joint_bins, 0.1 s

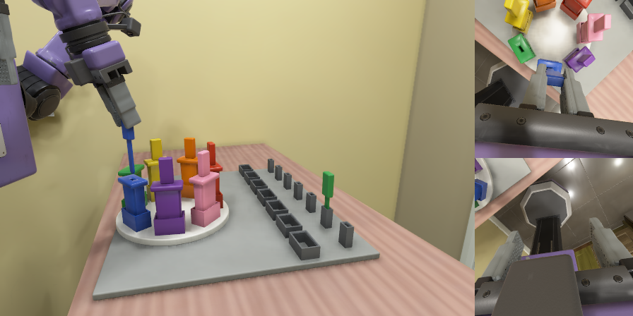R joints 152 44 70 116 100 117 -153, 335 -130 1177, 0 0 -100, 0 -100 0, 94. L joints 146 28 67 119 -24 -109 -15, 380 103 1102, 21 28 -94, 81 -59 1, 23. Torso joints 720. Base. Camera 646 -385 1174, -14 95 -27, 99 14 -1

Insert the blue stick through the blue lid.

128 128 128 128 128 128 128 255 126 129 127 131 125 130 129 31 128 128 128 128
